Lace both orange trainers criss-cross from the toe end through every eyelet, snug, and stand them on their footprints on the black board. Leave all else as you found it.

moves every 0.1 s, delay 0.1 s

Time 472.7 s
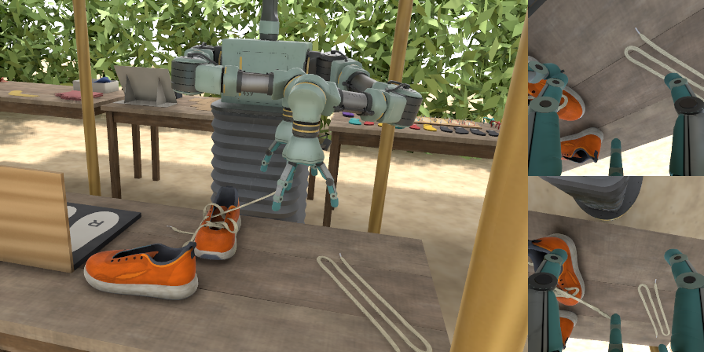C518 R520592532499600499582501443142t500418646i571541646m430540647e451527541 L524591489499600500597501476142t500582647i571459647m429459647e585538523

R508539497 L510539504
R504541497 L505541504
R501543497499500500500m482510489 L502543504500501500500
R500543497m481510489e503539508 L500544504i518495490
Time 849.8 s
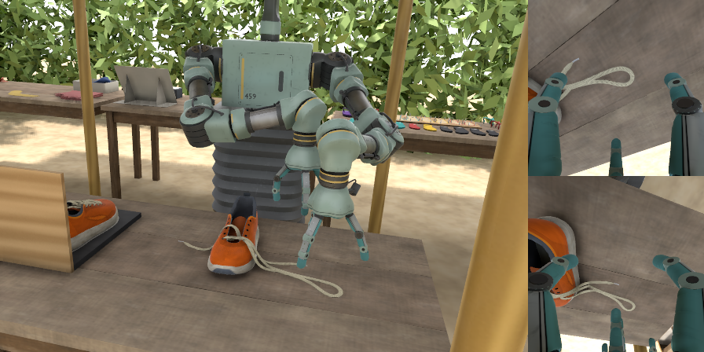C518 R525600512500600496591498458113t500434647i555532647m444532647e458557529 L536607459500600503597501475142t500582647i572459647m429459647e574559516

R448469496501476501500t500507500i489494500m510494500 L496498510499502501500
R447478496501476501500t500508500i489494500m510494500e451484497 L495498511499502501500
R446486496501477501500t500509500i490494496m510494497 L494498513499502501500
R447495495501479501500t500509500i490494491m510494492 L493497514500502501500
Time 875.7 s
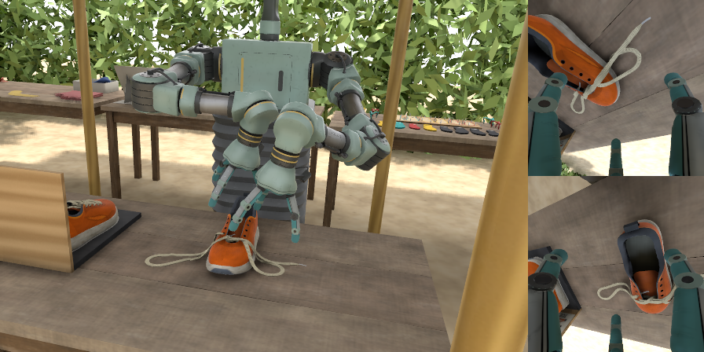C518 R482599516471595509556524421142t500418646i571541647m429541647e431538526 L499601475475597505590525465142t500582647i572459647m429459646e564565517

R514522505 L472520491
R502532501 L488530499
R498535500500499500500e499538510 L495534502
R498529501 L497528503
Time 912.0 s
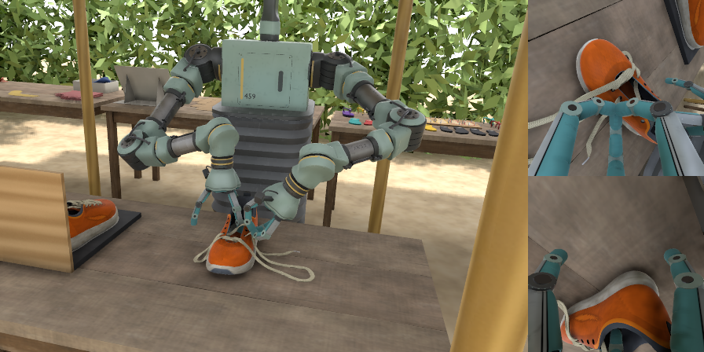C518 R476623526505600492599496511142t500418646i571541647m429541646e411584556 L496614489442580514423440523000t500506634i506496635m494496635e589552518

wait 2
L499500501
L498501501
L497501502
Rm499500500 L497501502
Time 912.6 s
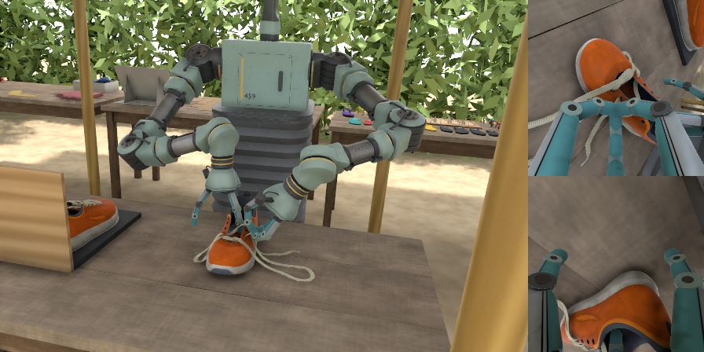C518 R476623526505600492599496511142t500418646i571541647m429541646e411584556 L496615489442580515423440522000t500506634i506496635m494496635e589553518

L496501502
L497502502
hold
R500498501 L499500502
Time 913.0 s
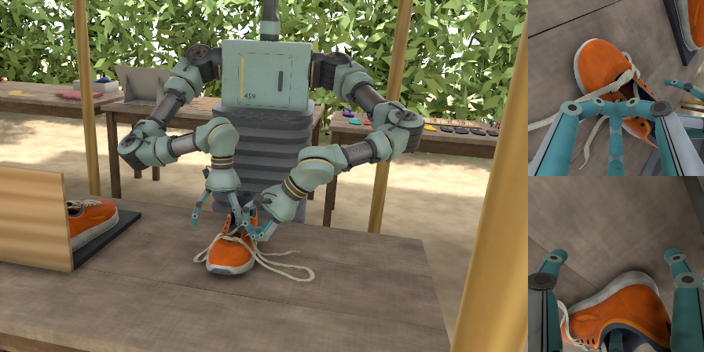C518 R476623526505600492599496511142t500418646i571541647m429541647e411584556 L495615490441580515423440522000t500506634i506496635m494496635e588553518

R500493501m500499500
R500488501
R500483501 L499499501
R500482501 L499500501
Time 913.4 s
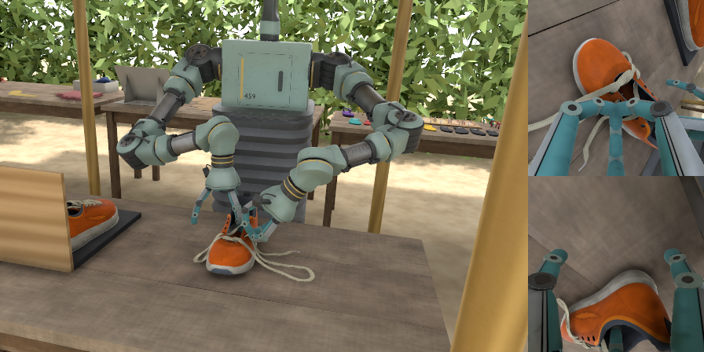C518 R476622526505600492599496511142t500418646i571541647m429541647e411583555 L495616490442580515423440522000t500506634i506496635m494496635e588554518

R500481501 L498500501
R500481501 L498501502
R500481501 L498501502
R500480501 L498501502
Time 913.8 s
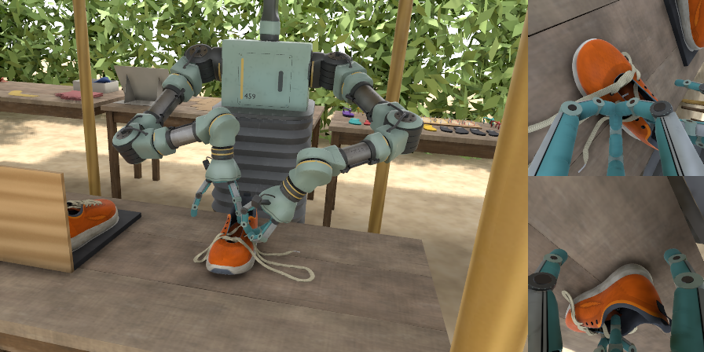C518 R476616526505600492599496511142t500418646i571541647m428540646e409577550 L494616490441580515423440522000t500506634i506496635m494496635e587554518

R500476501e498482488
R500472502m501501500e498478486
R503468511500497500500e500474484
R507469520500495500500
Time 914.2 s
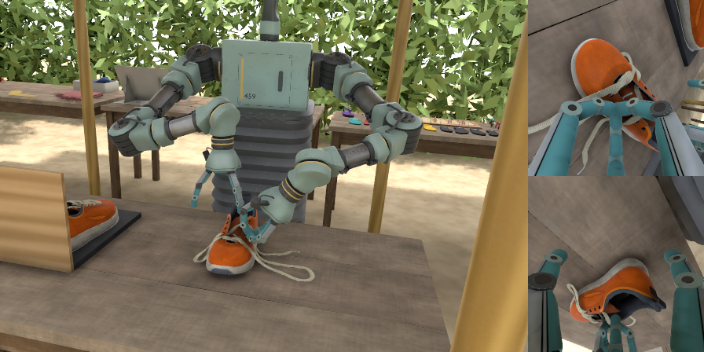C518 R476609526505600493599496510142t500418646i571541647m428541646e408570546 L494617490442580515423440522000t500506634i506496635m494496635e587554518

R506477519500495500500
R504488512
hold
hold
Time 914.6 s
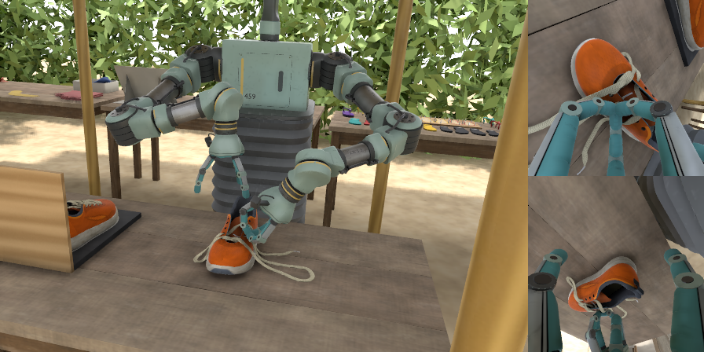C518 R478601531505600492599496515142t500418646i571541647m429541646e409562541 L494617490442580515423440522000t500506634i506496635m494496635e587554518

hold
Lt500491493
L500497501t500495495i492505492m507505492
Lt500503497i500500496m499500496
Lt500508499i506497498m494497498
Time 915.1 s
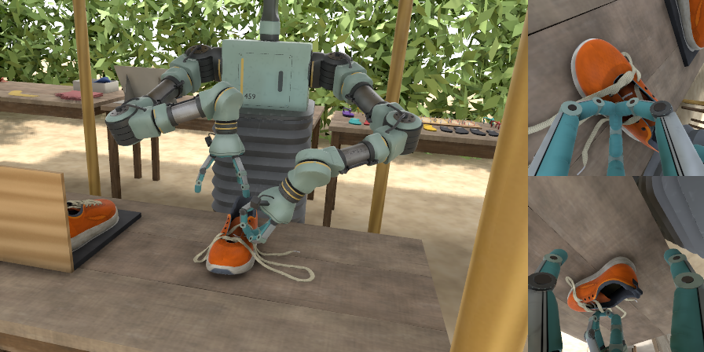C518 R478601531506600493599496515142t500418646i571541647m429541646e409562541 L494617490442580515423440522000t500506634i506496635m494496635e587554518

L500498501t500509500i507496499m493496499
L501497500i506497500
L502495499t500502500
L504491498m499499500
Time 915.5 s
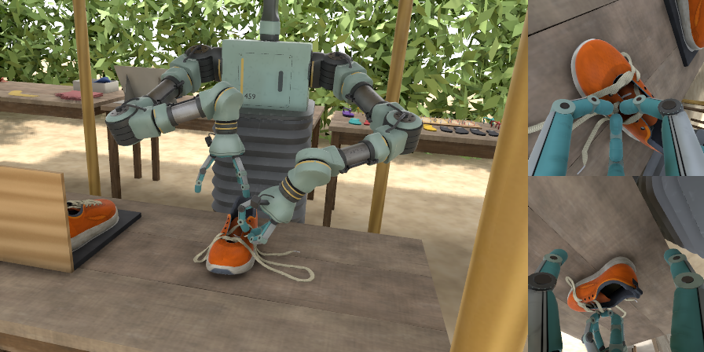C518 R478601531506600493599496515142t500418646i571541647m429541646e409562541 L494616490442580515423440522013t500515633i512493633m488493632e587554518

L505489498
L505486498
L504480498
L504472498
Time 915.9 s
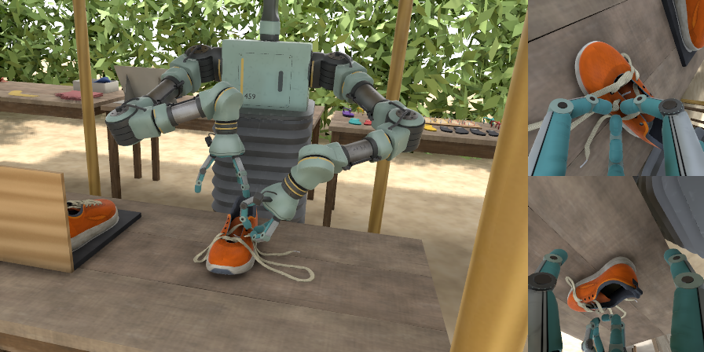C518 R478601531506600493599496515142t500418646i571541647m429541646e409562541 L496613489442580515423440522014t500515633i513492633m487492632e588552518

L504466497
L503464497
L502474498
hold
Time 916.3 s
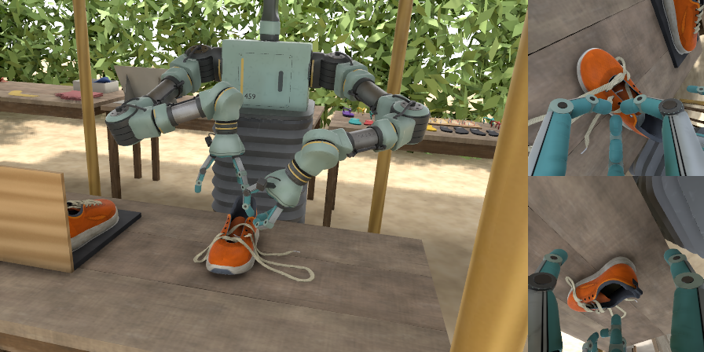C518 R478601531506600493599496515142t500418646i571541647m429541646e409562541 L497604487442580514423440522014t500515633i513492633m487492632e590546517

hold
hold
hold
Lt500508500i507496500m493496500
Lt500517500i514492500m486492500
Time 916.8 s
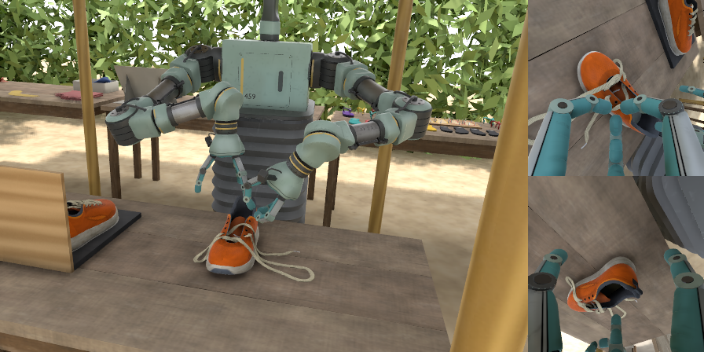C518 R478601531506600493599496515142t500418646i571541647m429541646e409562541 L497600487442580515423440522014t500515633i513492633m487492632e591544517

Lt500518505i520488510m480488510
Lt500521513i520488513m480489513
Lt500523512i523487511m477487511
Lt500527507i524486505m476486505
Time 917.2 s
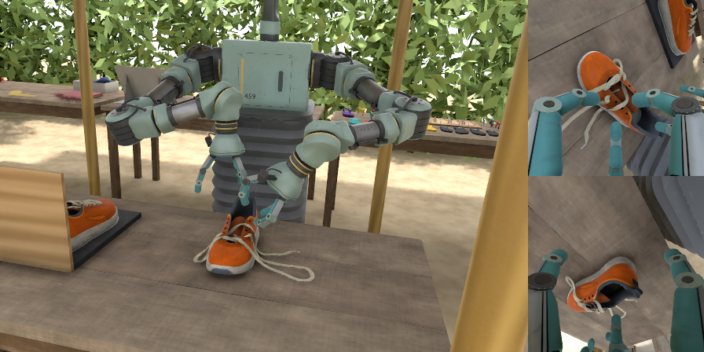C518 R478601531506600493599496515142t500418646i571541647m429541646e409562541 L497601487442580515423440522058t500536639i532481641m468481641e590544517

Lt500527502i525486502m475485502
Lt500526501i520488501m480488501
Li516491499m484491499
Lt500508500i509495499m491495499
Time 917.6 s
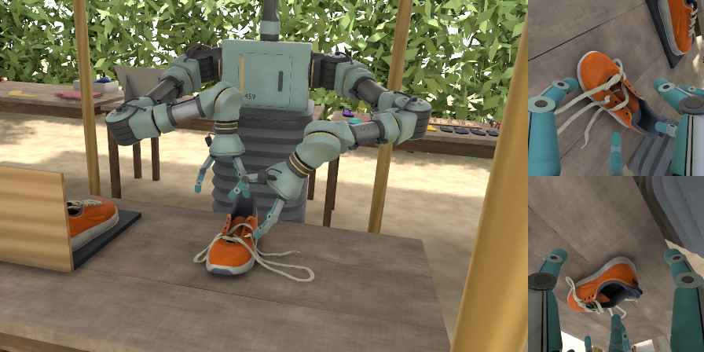C518 R478601531506600493599496515142t500418646i571541647m429541646e409562541 L497601487442580515423440522127t500571647i562464647m438464647e590544517

R494498498500500499500 L503498503496505498500t500505499
R482498491500501498500 L510496507488516495500
R470499483501502497500 L516495511480527492500
R462499477501502496500e470513526 L519494514476534490500
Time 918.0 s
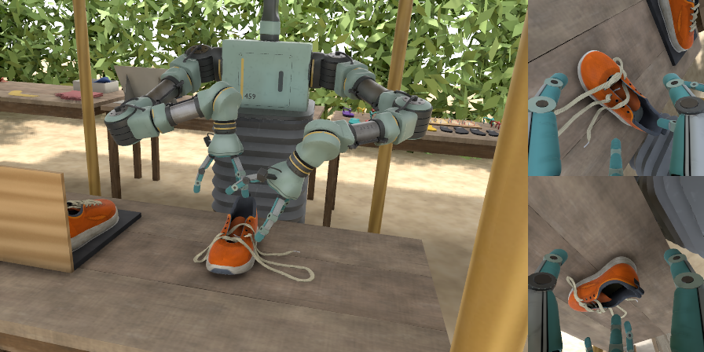C518 R477600530506600493599495515142t500418646i571541647m429541646e407563543 L498600487444581514424442529142t500581647i571459646m429459646e591544516

R462499474501502496500 L519495516476536489500
R464499472500502496500 L517495519478538488500
R468499469500502496500 L514496522480539488500
R472500465500502496500 L509496524482540488500
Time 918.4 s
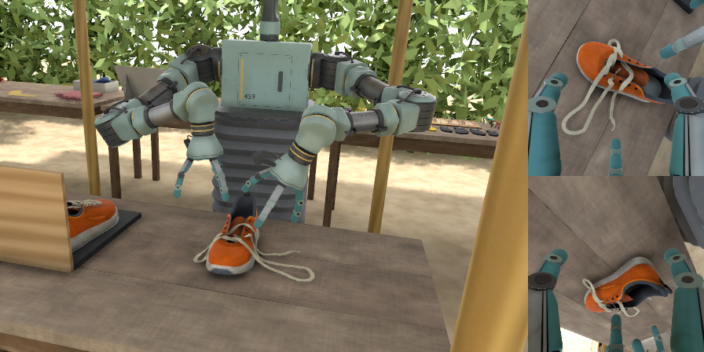C518 R464600522511599494599490513142t500418646i571541647m429541646e398566551 L505599492459591510439464571142t500582647i571459646m429459646e593540517

R477499462501502496500e502509505 L502496525484540488500
R484499459501502496500 L495496526485541487500
R492499458500502496500 L489497525487541487500
R500500457500502496500 L485498524489542486500
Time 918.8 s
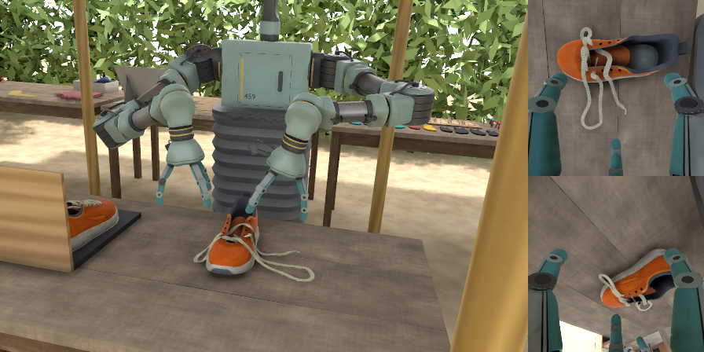C518 R456601509516599495598485510142t500418646i571541647m429541646e396568554 L508599500476597506477488596142t500582647i571459646m429459646e590536515

R508500458500503496500 L482499522491542486500
R515498458500503496500 L480499520493542485500
R520498460500503496500e539502478 L479499519495542485500e449494489
R524498462500502496500e542501478 L479500518497542485500
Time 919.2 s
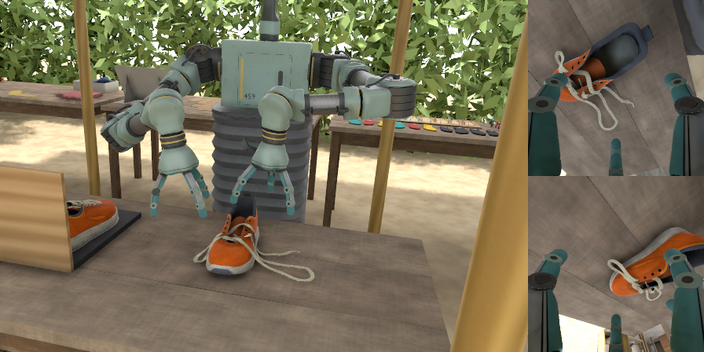C518 R457601494521598495598480507142t500418646i571541647m429541646e404569548 L503599507494600502525500597142t500582647i571459646m429459646e576531510

R527499465500502496500e544500478 L478500517499542485500
R530499467500502496500e544497479 L477500516501542484500
R532498469500502496500e545495480 L477500516503542483500
R533498470500502496500 L476499515505541483500
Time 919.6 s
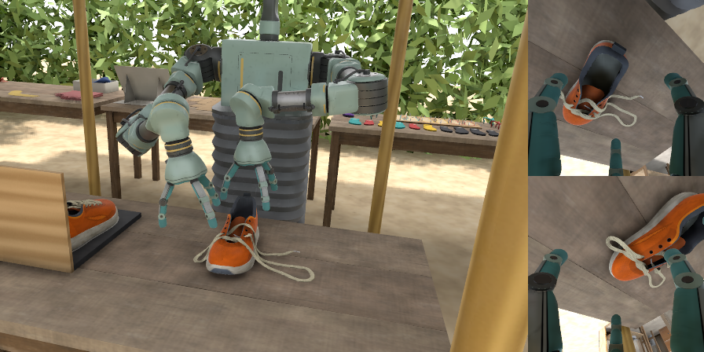C518 R465601481525597496597475505142t500418646i571541647m429541646e417569541 L496599513512599497568494573142t500582647i571459646m429459646e558530508

R529504477500502497500 L480506513505535485500
R520516488 L488517508503522491500
R511527498 L497528503
R506534504 L502534500e501534503
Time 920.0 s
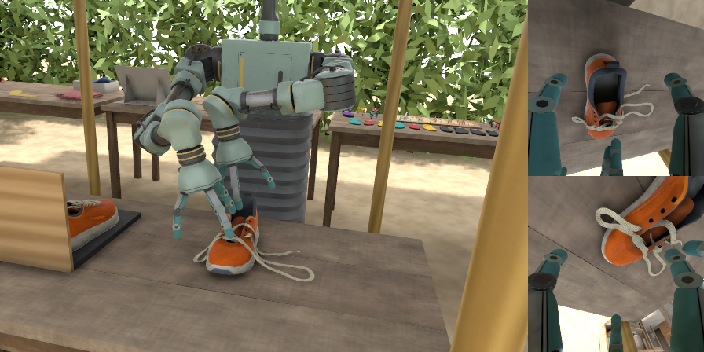C518 R475603472529596496596471503142t500418646i571541647m429541646e430567536 L489601517527596494589477539142t500582647i571459646m429459646e541529509

R504532505 L503532499500500500500e501534504
R503523504 L503524500
R502514503500500500500 L502515500
R501509502 L501510501
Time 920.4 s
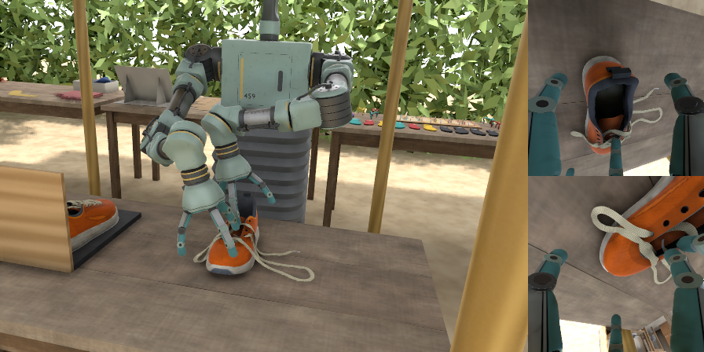C518 R476614473529596496596471503142t500418646i571541647m429541646e432573539 L490612516528596494590476537142t500582647i571459646m429459646e541539510

R501509502 L501509502
R501508501 L501508501
R501508500 L502508501
R501507497 L502507501
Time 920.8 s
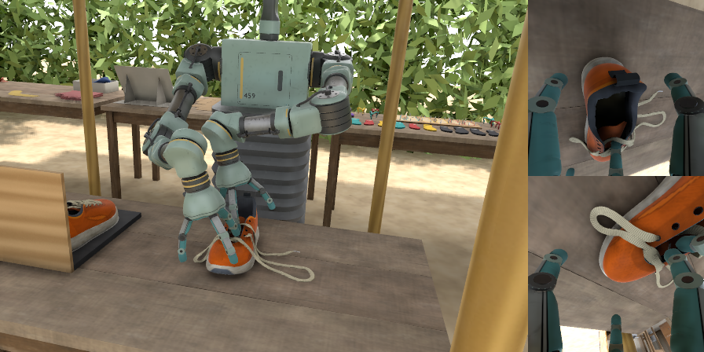C518 R476618473529596496596471503142t500418646i571541647m429541646e433575540 L490616516528596494590476537142t500582647i571459646m429459646e541543511

R501506497 L502507501
R502505498 L502506500
R502504499 L503505500m500500501
R503504501 L503505500
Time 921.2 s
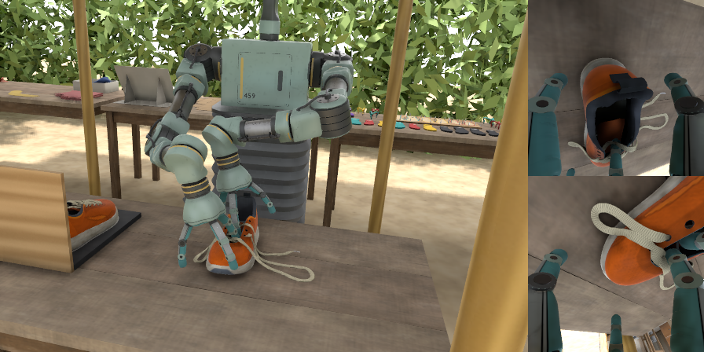C518 R477620472529596496596471503142t500418646i571541647m429541646e435575539 L490618516528596493590476537142t500582647i571459646m429459646e541545511

R502503501 L503504501
L502503501m500501500
R501500501
hold
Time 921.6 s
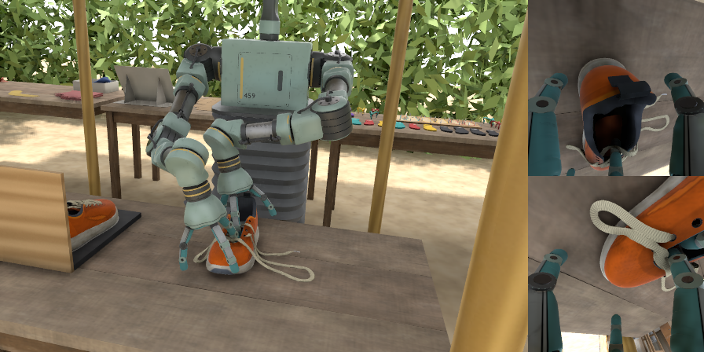C518 R477622471529596496596471503142t500418646i571541647m429541646e436575539 L491620516528596493590476537142t500582647i571459646m429458647e542546512

hold
R501499502 L501499499
R501499503 L500499497m501501501
R501499504 L500499496
R501499505 L500499495m501501500
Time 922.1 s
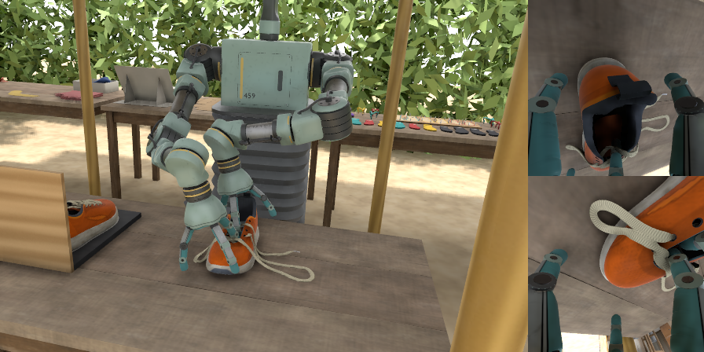C518 R477622471529596496596471503142t500418646i571541647m429541646e436575539 L491620516528596493590476537142t500582647i571459646m428459647e542546512

R501499506 L500499496m501500500
R501499507i500501499 L500499495
hold
R501498504 Lm499498499
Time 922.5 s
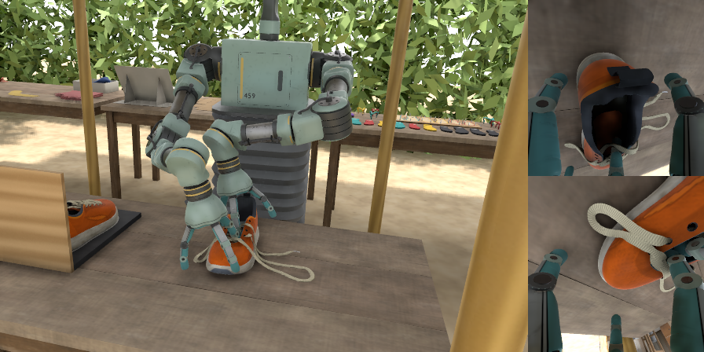C518 R477622473529596496596471502142t500418646i569541647m429541646e435576540 L491620514528596493590476537142t500582647i571459646m431461648e542546512

R501496503500500501500i505501498 L500498500500500501500m497497498
R500494502500500502500i506501498 L500496501501500502500m496496498
R499493502500500503500i507501498 L499495501501500503500m496495498
R498494502500500504500i508501497 L499495501501500504500m495494497
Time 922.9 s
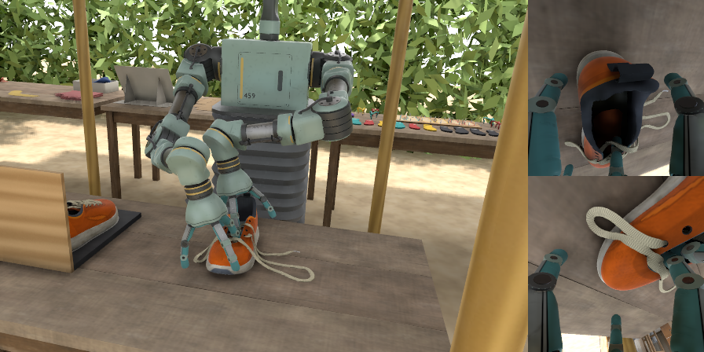C518 R477621473528596496596472502142t500418646i566540648m429541646e435576540 L491620514527596493590477537142t500582647i571459646m432462648e542546511

R498494503500500505500i509501497 L498496501501500505500
R497495503501499505500i510502497 L497496502501500505500m495493497
R498494503501499505500 L497496502501500505500m494493497
R497494503501499505500i510502496 L497496501501500505500
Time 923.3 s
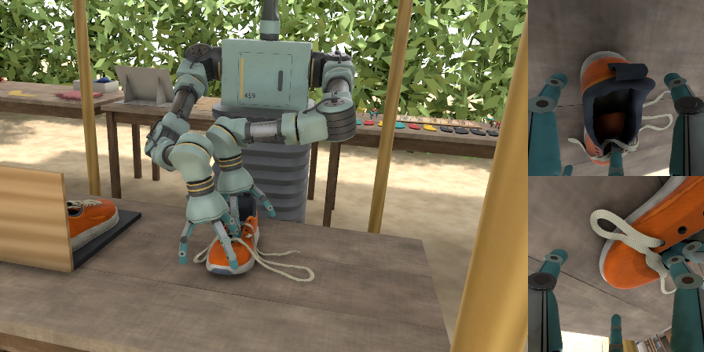C518 R477620474524597496597477501142t500418646i567541648m429541646e435575540 L490619514522597495591481537142t500582647i571459646m432462648e545546511

R498493504500499506500i511502495 L497495501501501506500m493493496
R498492504500499507500i512502495 L497494501501501507500m493493496
R498491504501499507500i513502495 L498493501501501507500m493492496
R498491503501499507500 L498493500500500507500
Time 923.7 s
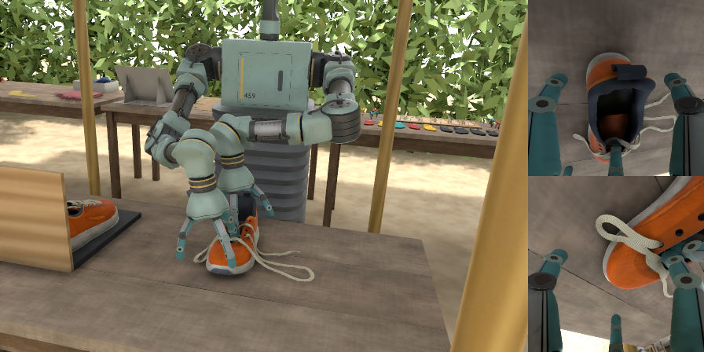C518 R475618474517598497599483502142t500418646i568540648m429541646e435573538 L489618515516599496592486537142t500582647i571459646m431461648e548547511

R499489503501500505500i513503494 L498491500500500506500m491492495e510504500
R500487503i513504494 L499489500e507502500
R500486504501499502500i513505493 L499487500m489494494
R500485504i514505493 L499485500500500501500
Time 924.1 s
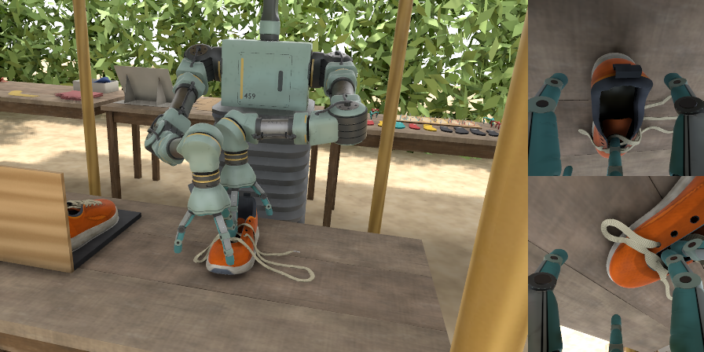C518 R474616474510599498599490501142t500418646i569539648m429541646e436571537 L488615515509600497593492537142t500582647i571459646m432459648e552548511

R500485503i514506493 L499485500500500501500m488494494
R500485503i515506493 L499485499m488494494
R499482504i515506492 L498483500m488493493
R498479505i515506492 L496480500m488493493
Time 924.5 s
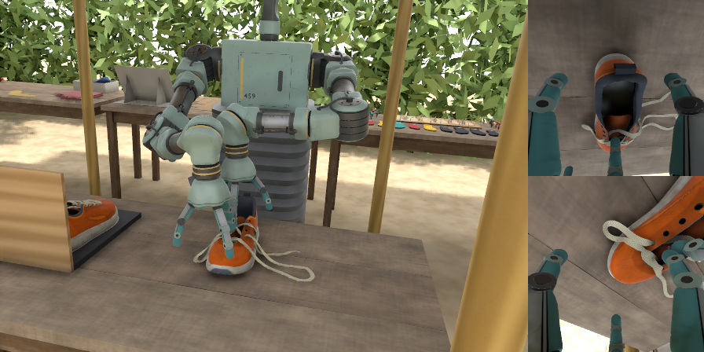C518 R474612474509600498600491501142t500418646i569540648m429541646e435569535 L487611516508600497593493536142t500582647i571459646m431459648e552545510

R496477506500499500500e495491496 L495478501m487493493
R496478506e495491496 L494478501m487493493
R497484505e498493496 L496484501m486492493
R499490504i517506491e500495497
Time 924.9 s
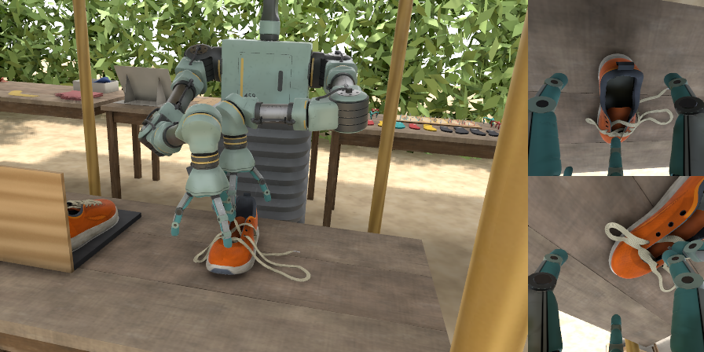C518 R472605475509600498600491501142t500418646i569540647m429541646e432566535 L486605516508600497593493536142t500582647i571459646m431460647e551540509

Ri517507491
Lm486492492
hold
Ri518507490
hold
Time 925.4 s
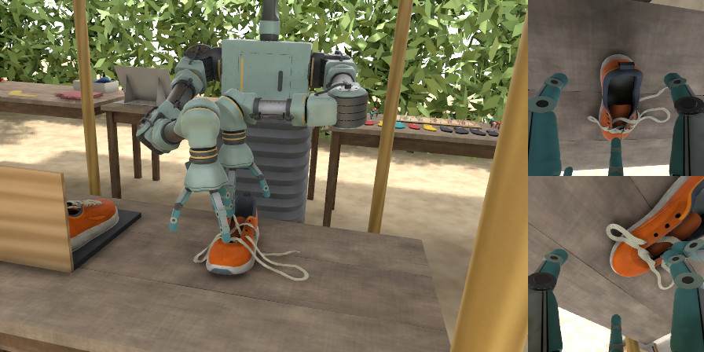C518 R472603475509600498600491501142t500418646i569541647m429541646e431565534 L486603517508600498593493536142t500582647i571459646m430460647e550538509

R500496503i519507490 L498496498
R495491502 L493491497m486491491
R489486501501500500500 L488486495
R485482501 L485483495499501500500m485490491
R483482502i518506490 L482483496499501501500
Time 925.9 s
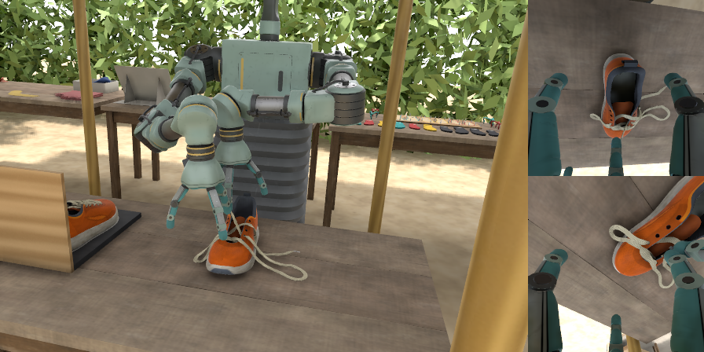C518 R469601475508600498600492501142t500418646i570541647m429541646e430564534 L483601516508600498593493537142t500582647i571459646m431461647e548536509

R480484505 L479485499m484489491
R478486507501500500500 L477487501500501501500
R475488509501500501500i519506490 L475489502500501501500m484489490e479499503
R475488509e474487503 L475489503499502502500
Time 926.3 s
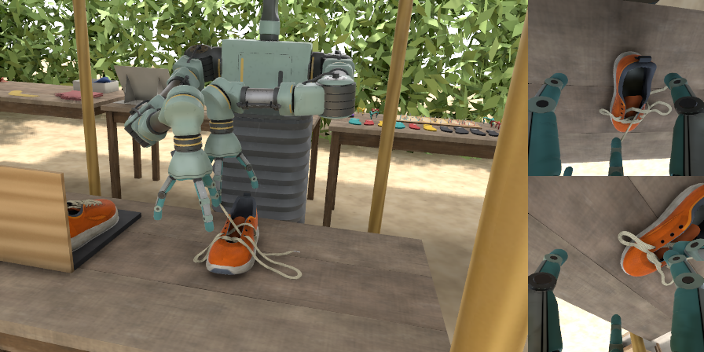C518 R462597476508600498600492500142t500418646i570541647m429541646e424560534 L476596517507600498593494535142t500582647i571459646m430460647e542533509

R475488510501500501500 L474490503
R473488510501500501500i520506489 L473489503499502502500m484489490
R470488511501501501500 L470489504500501502500m484489490
R466488511501501501500 L467488504500502503500
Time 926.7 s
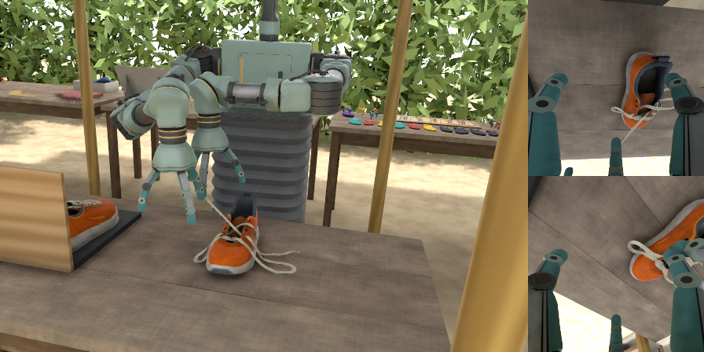C518 R453593478506600498600494499142t500418646i570540647m429541646e415556536 L467593519505600498594496534142t500582647i571459646m430460647e535532511

R463488512501501502500 L464489505m483488489
R462487512501501502500 L463488505499502503500
R462487513502501502500i520507488 L463488506499502503500e467502512
R466493512i520508488e476489511 L467494505499502503500e471506512
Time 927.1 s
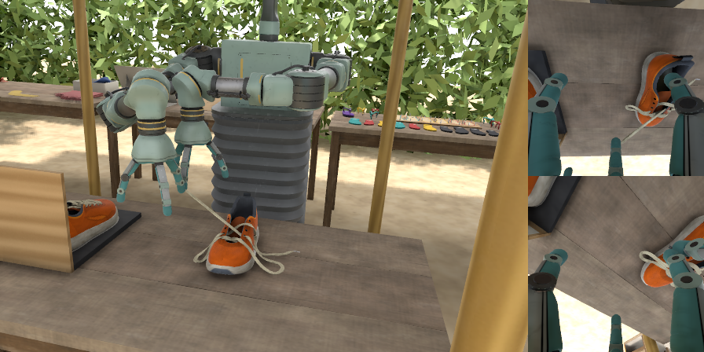C518 R439590481503600498600497496142t500418646i571540647m429541646e405553539 L455590522503600498595498532142t500582647i571459646m430460647e525530514

R473507510502500502500 L474508503500502502500m482488489
R480522508501500501500 L481523501500502502500
R485532507501500501500 L485532500
R488538507501500501500 L488539499499501502500m483489488
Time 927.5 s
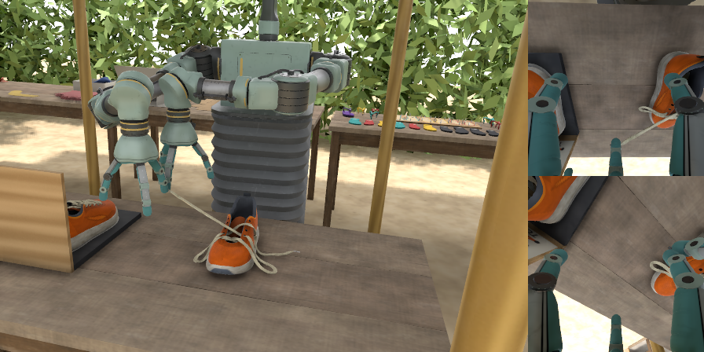C518 R429593484501600499600499494142t500418646i570540647m429541646e398552544 L446594524501600499595500530142t500582647i571459646m429459647e516533518

R493546506 L491547499
R497554505i522509487e513541512 L495555498
R500559504e518543512 L498560498
R502559504 L500559497
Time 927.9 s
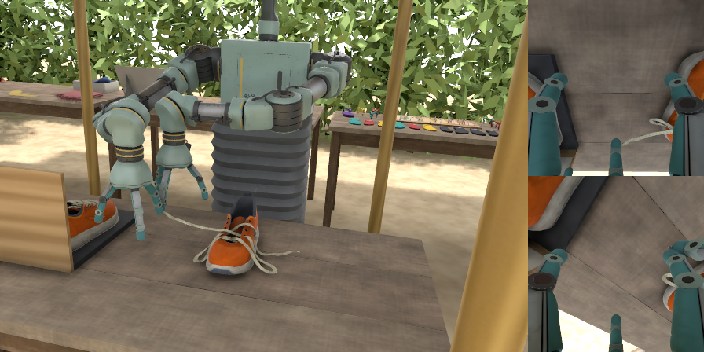C518 R426609484500600500600500494142t500418646i570540647m429541646e399562548 L443610525499600499596501529142t500582647i571459646m429459646e513545521

R502552504 L501552497
R502540502 L502540499
R501524496 L503524506
R500510489i522510486 L504510512
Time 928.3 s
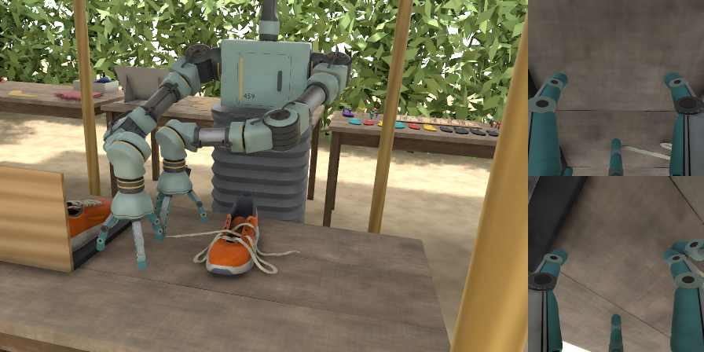C518 R426626484500600500600500494142t500418646i571541647m429541646e404573551 L442627525499600499596501529142t500582647i571459646m428459646e513557526

R498500484i520509487 L505500516m485489490
R499493484i515507490 L505494517m489492492
R499487488i508505494 L504488513m496495496
R500478493i500502500 L502479509m502499501
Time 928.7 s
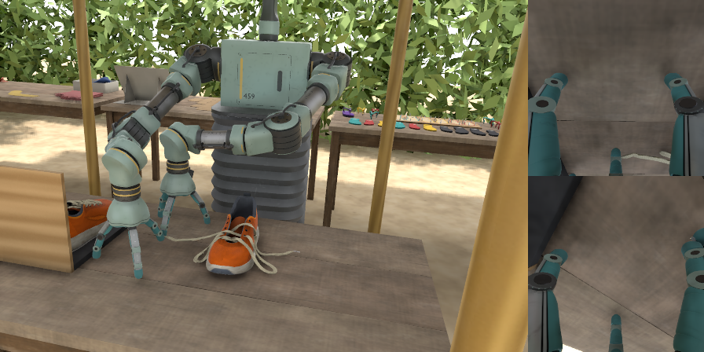C518 R425628479500600501600500495142t500418646i589548636m429541646e408573548 L444628530499600498595502530142t500582647i571459646m414450637e514559526

R500466498i486495509 L501466504m511507508e500483493
R500462500i483493511 L501462502m513509509
R501470501i485493508 L501471502m511508507
Ri491496504
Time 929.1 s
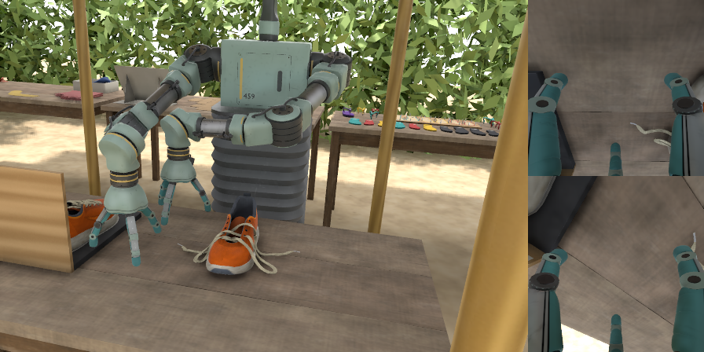C518 R424618478500600500600500495142t500418646i577544644m429541646e407568546 L444618531499600498596502529142t500582647i571459646m425456644e514554524

Ri496498502
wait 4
L502499500
R502497502
hold
